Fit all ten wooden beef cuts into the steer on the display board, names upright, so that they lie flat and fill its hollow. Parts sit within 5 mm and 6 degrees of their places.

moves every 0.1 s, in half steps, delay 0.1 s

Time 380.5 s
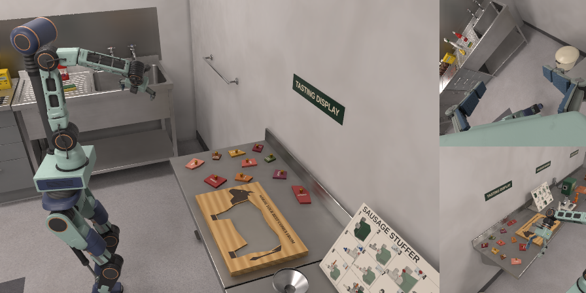C531 R397693699481567571593537491138e327624633

hold
B503499501
B511497502
B523495504
B535492506
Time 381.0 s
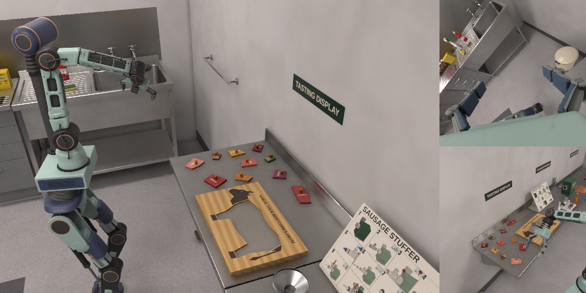C531 R399693699481567571593536491138e329624633

B544490507
B552488508
B558486510
B561486511
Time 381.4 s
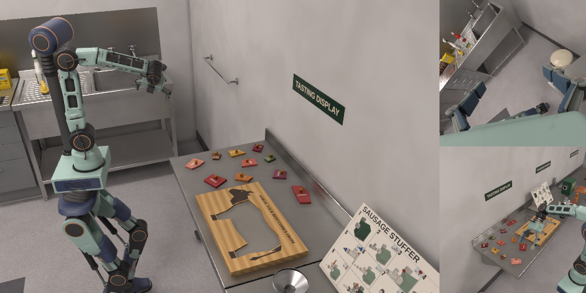C531 R419693699479567571593536493138e347624631

B563485511
B562486510
B559486510
B555487509
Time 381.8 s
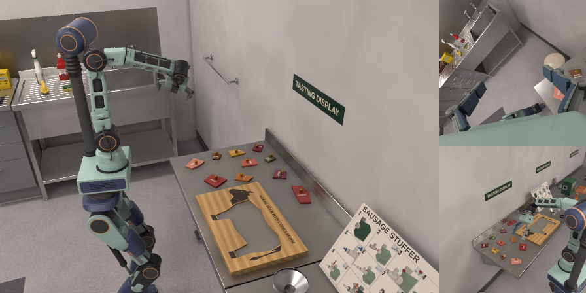C531 R448693698476567570593537497138e382624628

B549489508
B541491507
B530493506
B519495504
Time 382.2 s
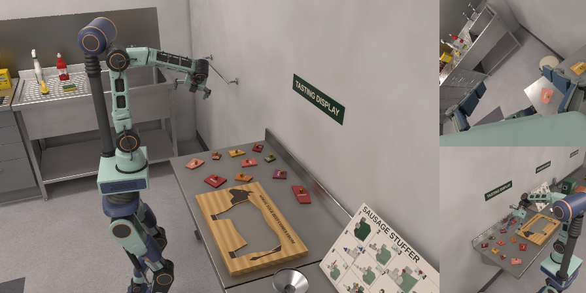C531 R466693699474567569593537499138e401624627

B508498501
hold
hold
hold
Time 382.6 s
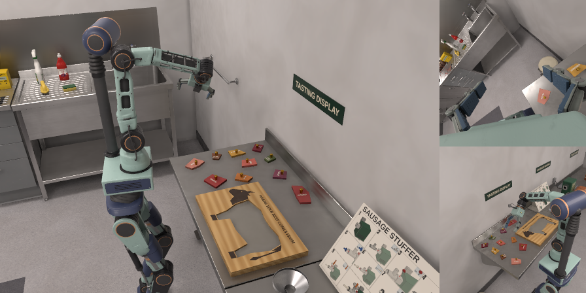C531 R467693699474567569593537499138e403624627

hold
hold
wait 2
R508508498497496496500
R522522494490492490500
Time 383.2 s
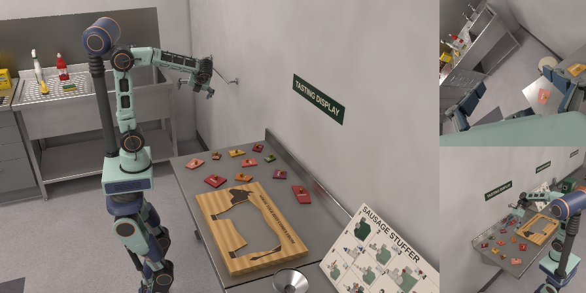C531 R467693698474568569593536499138e404624627

R538536489483486481500
R554548485478478474500
R571558480472470468500
R593564477466464463500
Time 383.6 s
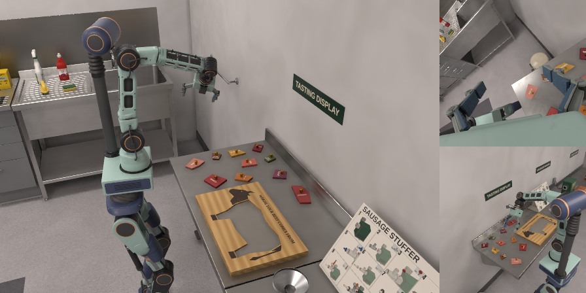C531 R477702695478580555597521509138e414625630

R609566477463458456500
R626564476460452452500
R638558483458448451500e571528554
R647548491458446449500
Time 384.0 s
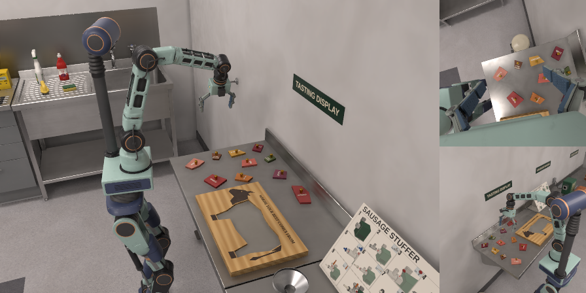C531 R498714691490595529594500535138e427628636

R647536504457444450500
R644524514457444453500
R633516524460446457500
R619508533465450460500
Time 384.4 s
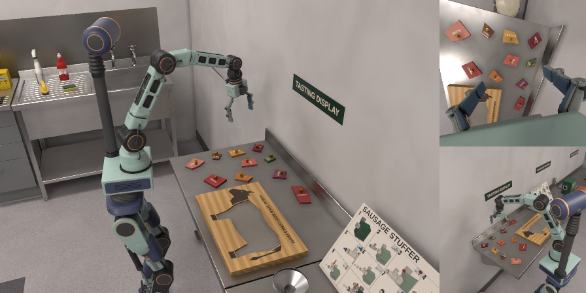C531 R534723692522598496563489577138e444640653

R601500536469456465500e531538543
R579496535473464471500e523532533
R559496531479472477500
R536496522487482486500
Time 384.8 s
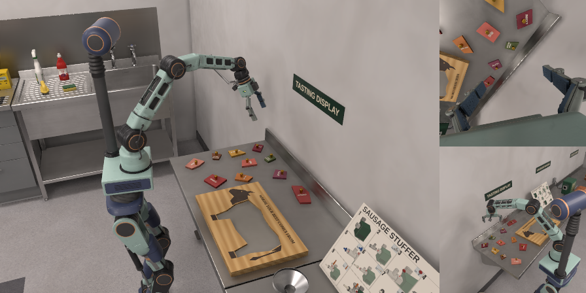C531 R554724700546588486534498594138e450648661

R516496512495492493500
hold
hold
hold
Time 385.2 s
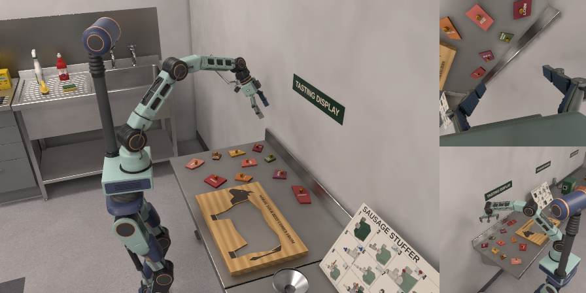C531 R557723702551585485528500596138e451649663

hold
hold
R500506500e501506498
R500518500e501518498
R500532500e500532500
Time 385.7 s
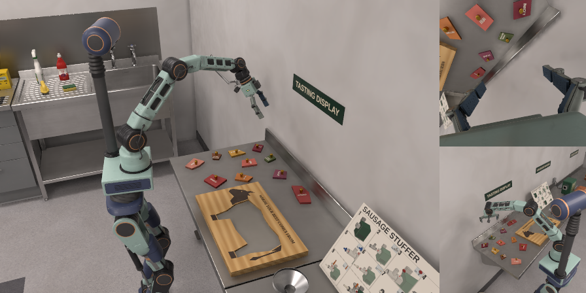C531 R557724702551585485528500596138e451650662

R500542500e500540500
R500550500e500542500
R500550500e500542500
R500542500e500540500
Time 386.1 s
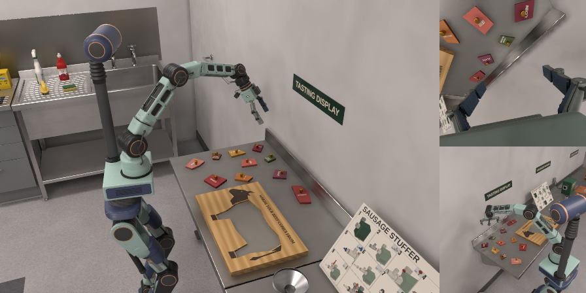C531 R557734702551585485529500596138e451659662

R500538500e500540500
R500538500e500540500
R500540500e500540500
R500540500e500540500
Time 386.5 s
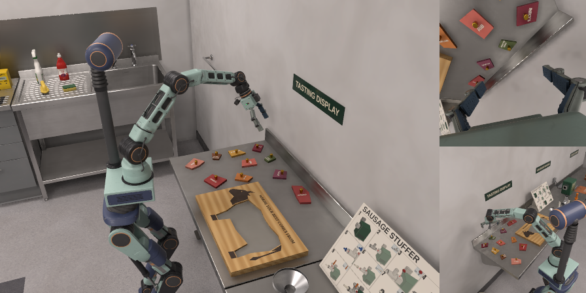C531 R557743702551585485529500596138e451668662

R500540500e500540500
R500540500e500540500
R500538500e500540500
R500540500e500542500
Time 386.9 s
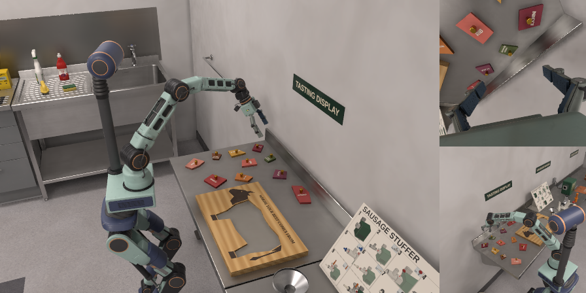C531 R557751702551585485529500596138e451675662

R500540500e500542500
R500538500e500540500
R500530500e498538499
R500516500e498526499
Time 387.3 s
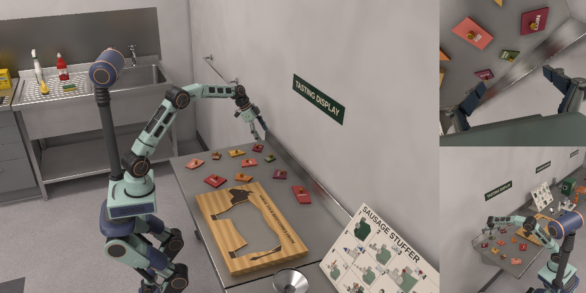C531 R557761702551585485529500596138e451686662

Re500510500
R500500500
hold
hold
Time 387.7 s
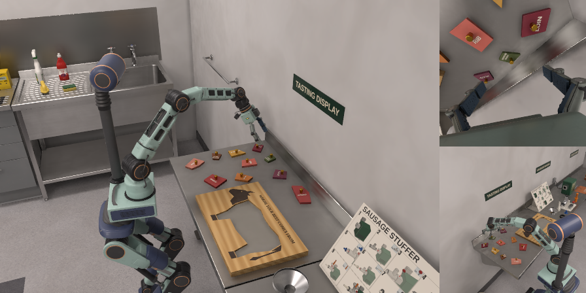C531 R557762702551585485528500596138e451687662

hold
R503504499498498499460
R505510498498498499460
R511516497500500500460
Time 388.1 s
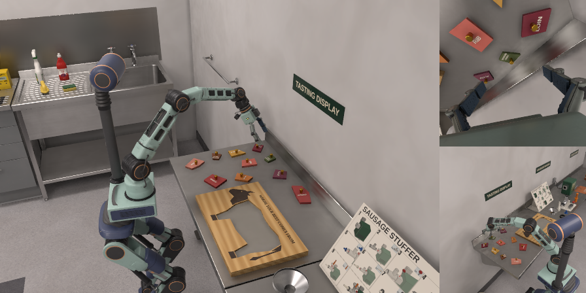C531 R558763702551585485528500596135e451688663

R516522495500500500460
R519532495500500500460
R520538493500500500460
R522540494500500500460
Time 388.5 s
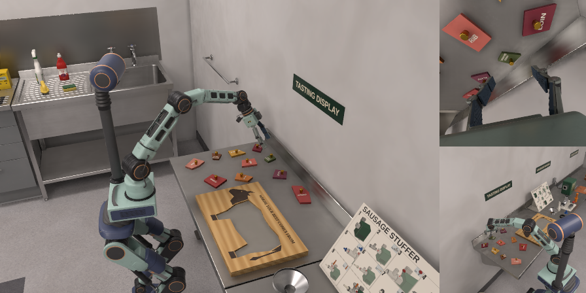C531 R561768701551585485528500596082e454691663

R521540496500500500460
R518542496
R515538494
R512534495
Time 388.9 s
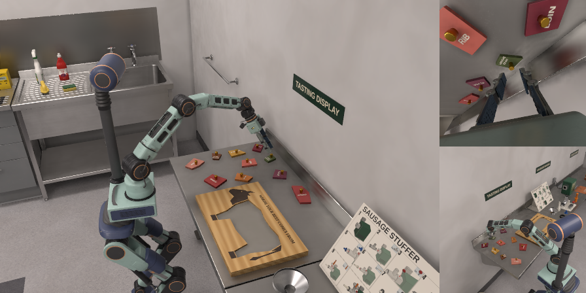C531 R565777700551585485528501596035e458695665

R506528497
R503524499
R500518500
R502512501
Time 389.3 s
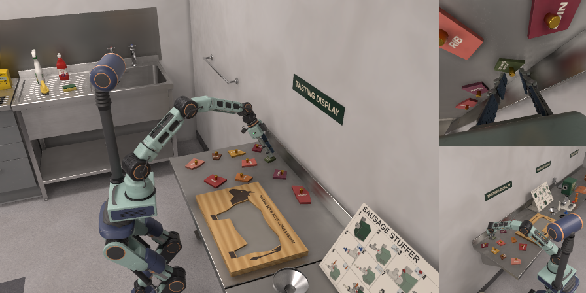C531 R567783699551585485528500596034e460697666

R500506500
R500502500
hold
R499500502500500500473
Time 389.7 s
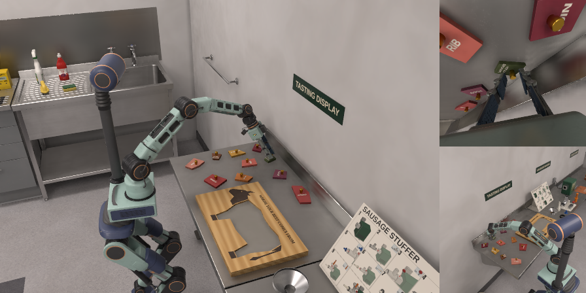C531 R567785699551585485528500596034e460698666

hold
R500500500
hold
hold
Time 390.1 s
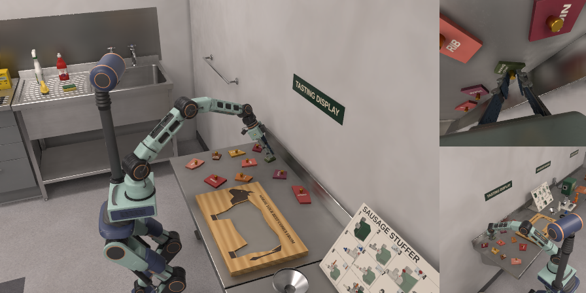C531 R567785699551585485528500596015e460698666

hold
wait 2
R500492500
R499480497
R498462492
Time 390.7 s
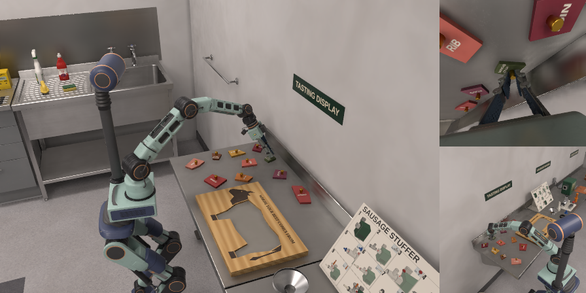C531 R567784699551585485528500596015e459697665

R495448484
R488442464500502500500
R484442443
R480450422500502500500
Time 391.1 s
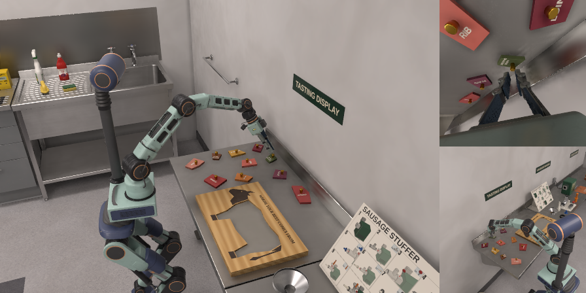C531 R565772693551585485529500596007e455689660

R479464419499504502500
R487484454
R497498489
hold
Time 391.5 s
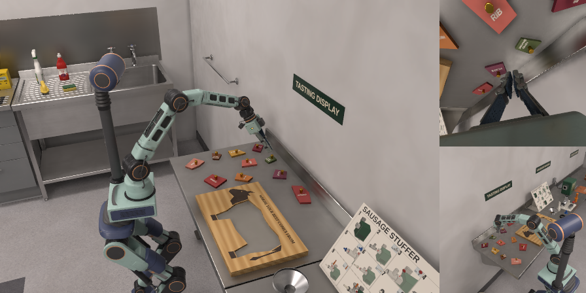C531 R562766680551585484530500595005e450683654

hold
R501502503500500500529
R501508510
R501518526
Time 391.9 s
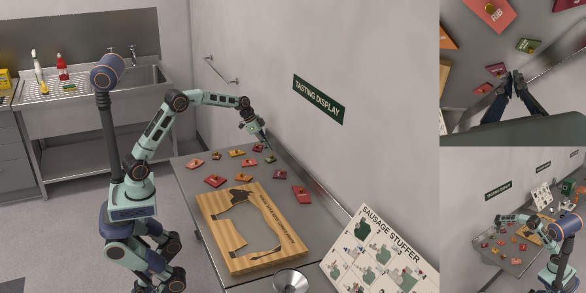C531 R562766681550585484530501595010e451683654

R502528542
R504532555
R505530560501498498500
R504526550
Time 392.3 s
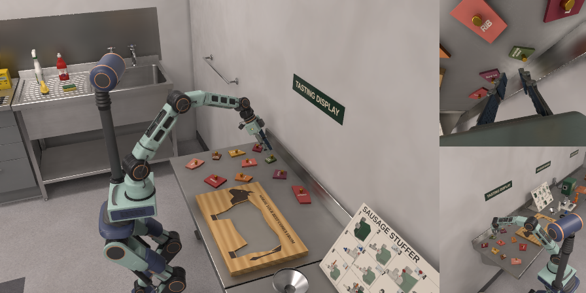C531 R562772691550585484530501595034e454689661

R504520539
R503512523
R501506510
hold
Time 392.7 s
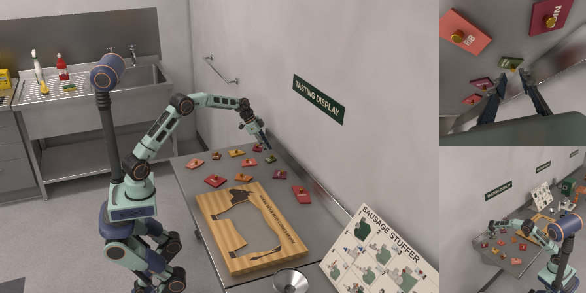C531 R563776698551585484530500596034e455692664

R500502500
R500502500
hold
hold
hold
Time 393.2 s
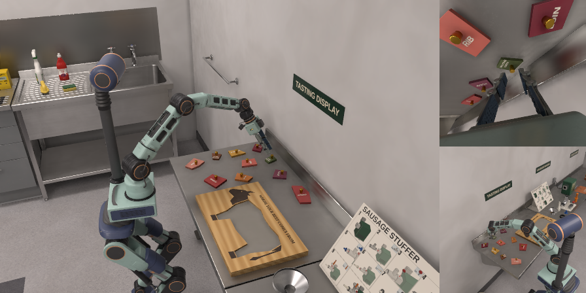C531 R563776698551585484529500596034e455692664

R506508497
R515516494
R517526494
R517528494
R512526495
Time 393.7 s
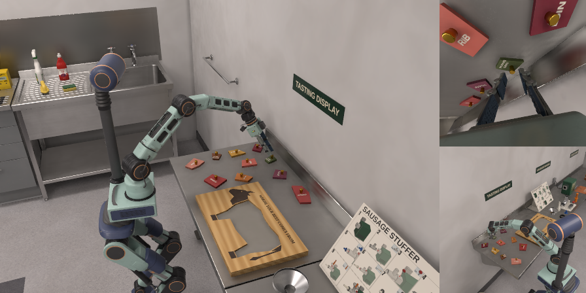C531 R566780697551585484529500596034e458695665

R506520497
R501512498
R500508500
hold
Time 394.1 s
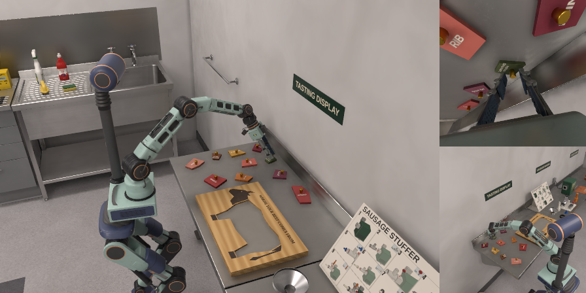C531 R567784696551585484529500596034e459697665

hold
R500498500500500500474
hold
hold
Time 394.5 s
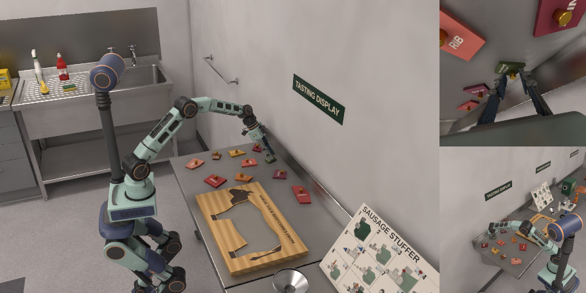C531 R567784697551585484529500596027e459697665

hold
hold
hold
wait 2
R500492500
